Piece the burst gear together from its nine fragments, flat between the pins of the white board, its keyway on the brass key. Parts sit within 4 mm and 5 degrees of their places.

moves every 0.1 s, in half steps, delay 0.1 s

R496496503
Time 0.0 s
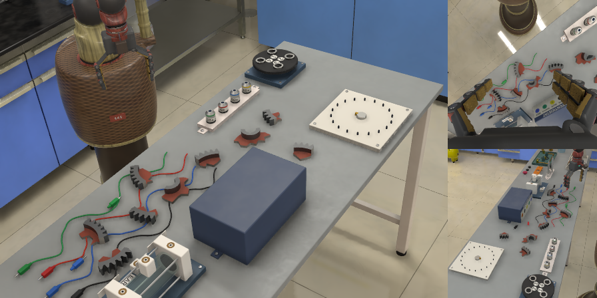C539 R408744643500600500595500531132e373622727

B502503503
B509511512
R500498500 B517521524
B525531536
B530539544
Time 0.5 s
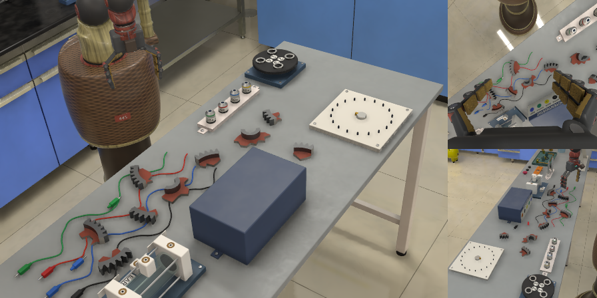C539 R418744643501600501594499535132e379622725

B534544549
B535546550
B533543548
B529538542
B523530534
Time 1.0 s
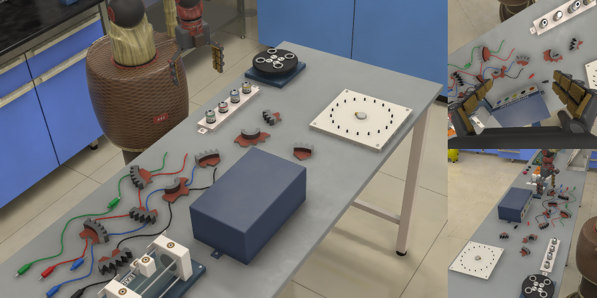C539 R466744646499600501586500550132e410622721

B515520522
B507509510
hold
hold
hold
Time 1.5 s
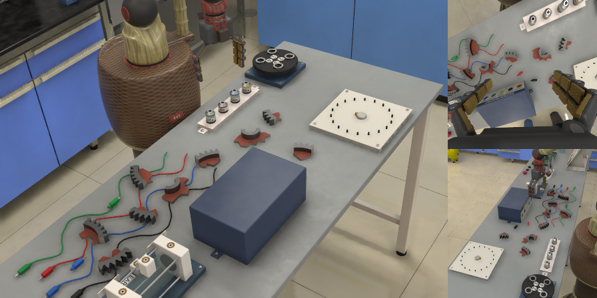C539 R478744649500600500583500555132e422622721

hold
hold
hold
hold
hold
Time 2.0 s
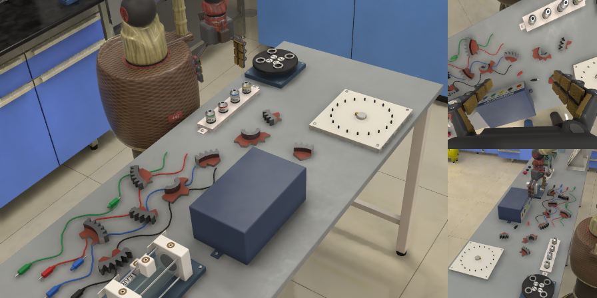C539 R480744649499600501583500555132e423622720

R493496502
hold
R491506495500502500460
R480520481500504500460
R461538463500516500460
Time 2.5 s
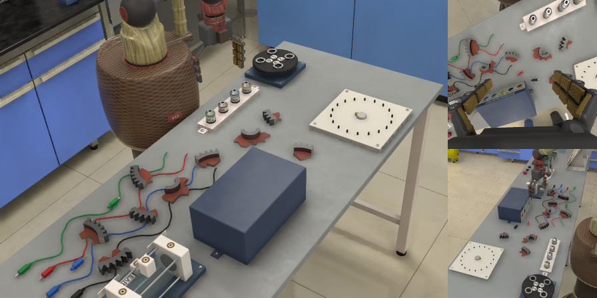C539 R478745648500600500584500554132e423622720

R444556443500536500500
R432570432500550500500
R428576428497558500460
R426578429497560500460
R426576429496560502460
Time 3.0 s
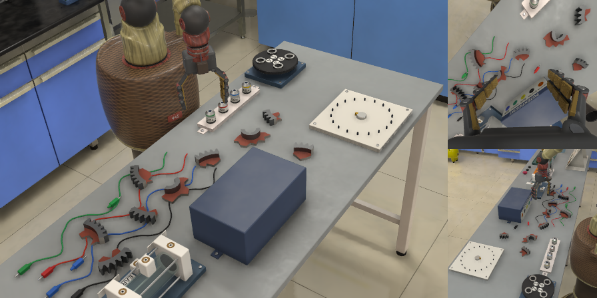C539 R464762632500600502598500519109e425627707

R425576428496560502461
R426576427497562500500
R426578427499562501500
R426578427499562501500
R432574429496556502500
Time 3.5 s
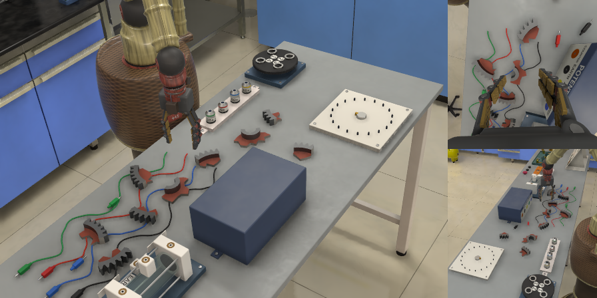C539 R446782613500600502594501466073e424637686

R438566438496546502500
R448554450496532502500
R461542463497516500500
R475524476
R490508490
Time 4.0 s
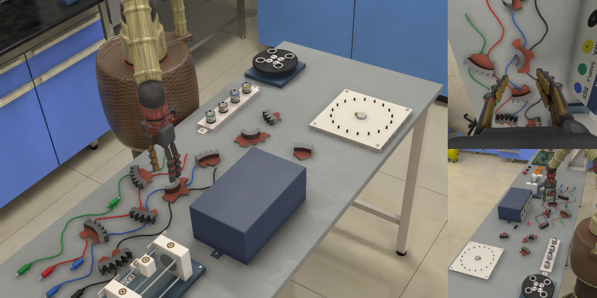C539 R432798599500600501580500440066e419650669

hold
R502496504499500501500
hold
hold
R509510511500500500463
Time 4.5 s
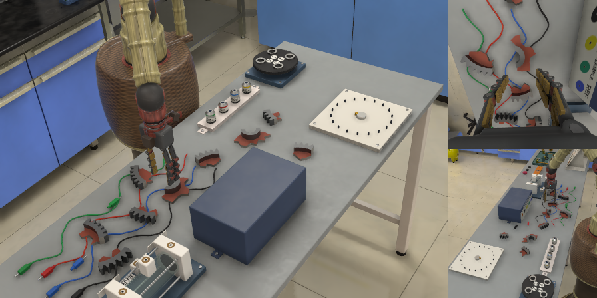C539 R431798598500600500580500440066e419651668

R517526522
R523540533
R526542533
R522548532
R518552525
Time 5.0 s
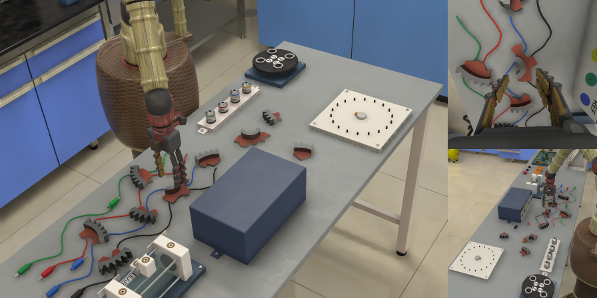C539 R436807604499600500580501440061e422654666

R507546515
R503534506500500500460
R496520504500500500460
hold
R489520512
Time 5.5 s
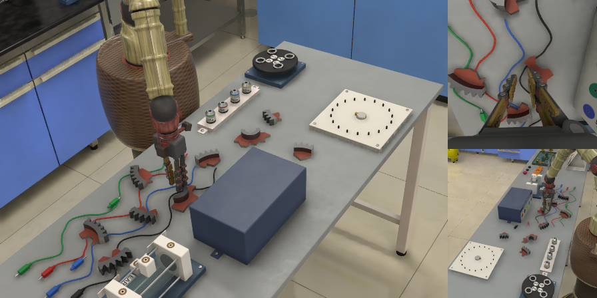C539 R439814605502600499580498440023e424658664

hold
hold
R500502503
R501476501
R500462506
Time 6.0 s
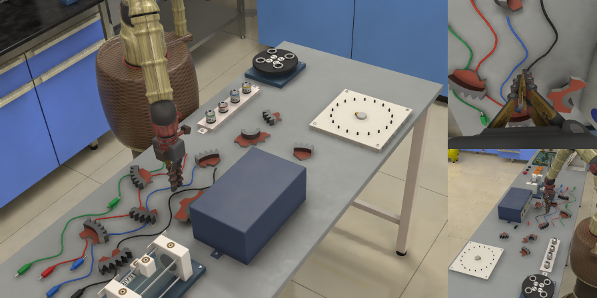C539 R438817606500600501580500440000e424660662

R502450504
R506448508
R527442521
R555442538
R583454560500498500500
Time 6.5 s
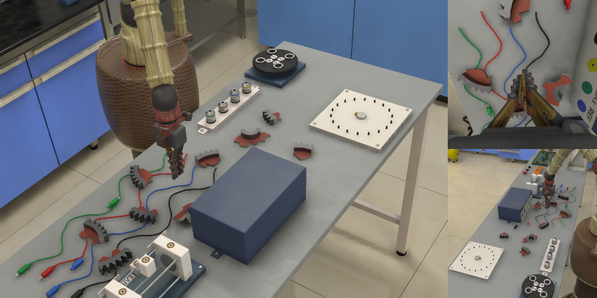C539 R441804609500600500580500440000e424652669

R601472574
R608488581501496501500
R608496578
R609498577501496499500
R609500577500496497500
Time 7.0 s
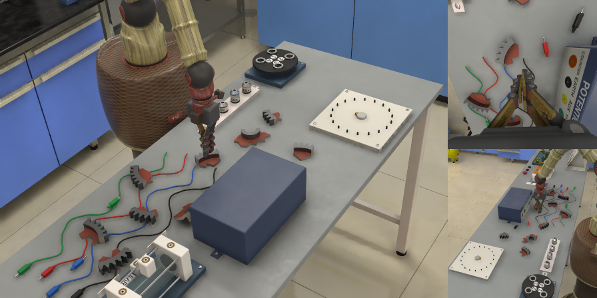C539 R467800627498600500581501441000e437646681

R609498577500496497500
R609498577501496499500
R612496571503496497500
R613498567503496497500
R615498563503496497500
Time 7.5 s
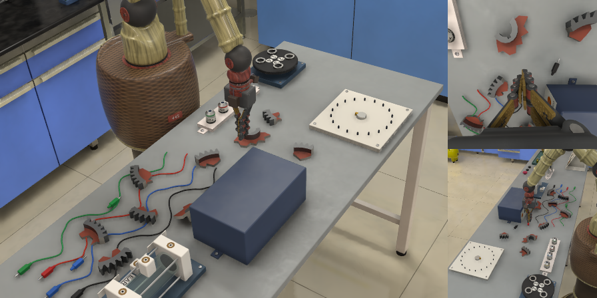C539 R496800647498600499583501444000e451646691

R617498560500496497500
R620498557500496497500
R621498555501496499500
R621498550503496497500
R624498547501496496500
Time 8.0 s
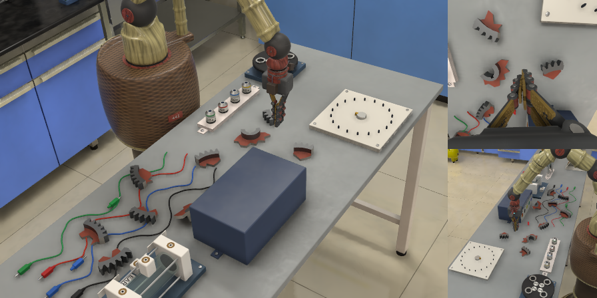C539 R526800662498600499585501448000e467651699

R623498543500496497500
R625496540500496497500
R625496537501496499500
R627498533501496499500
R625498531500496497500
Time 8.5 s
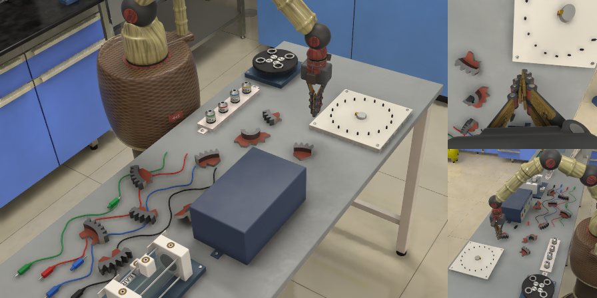C539 R559800672498600500587502451000e484661705

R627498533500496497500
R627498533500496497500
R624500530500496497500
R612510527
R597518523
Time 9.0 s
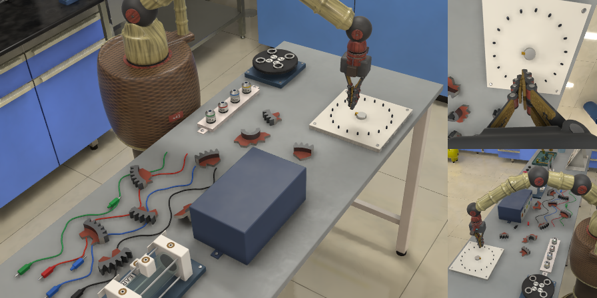C539 R592800681498600500589502454000e501680709

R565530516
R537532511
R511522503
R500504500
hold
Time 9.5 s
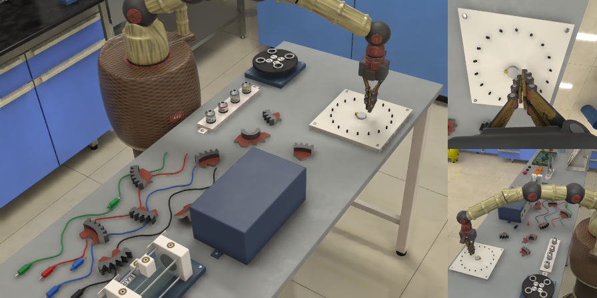C539 R605808684498600500589501454000e510699711

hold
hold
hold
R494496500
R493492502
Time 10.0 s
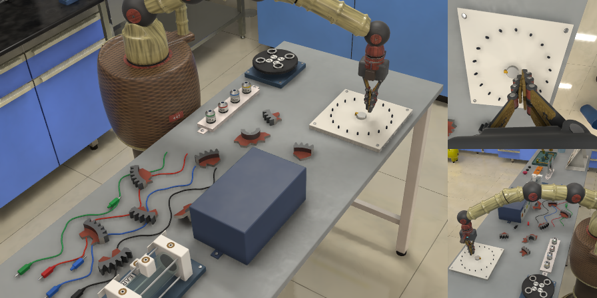C539 R606808684499600500589501454000e510699711

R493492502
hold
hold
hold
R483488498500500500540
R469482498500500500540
